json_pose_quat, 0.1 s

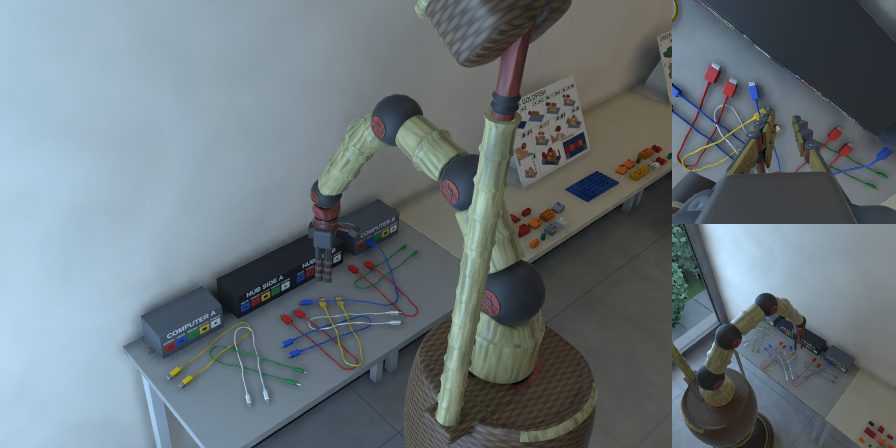R 662 9 84, 1 -1 -100, 69 -72 1, 27. Base. Camera -592 879 1423, 65 -46 -61, -57 -82 3
{"arm": {"position": [0.662, 0.009, 0.084], "rotation": [0.006, 0.928, 0.372, 0.002], "gripper": 0.027}, "base": [0.000, 0.000, 0.000]}

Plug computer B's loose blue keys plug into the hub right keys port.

{"arm": {"position": [0.651, 0.053, 0.076], "rotation": [0.002, 0.909, 0.416, 0.000]}}
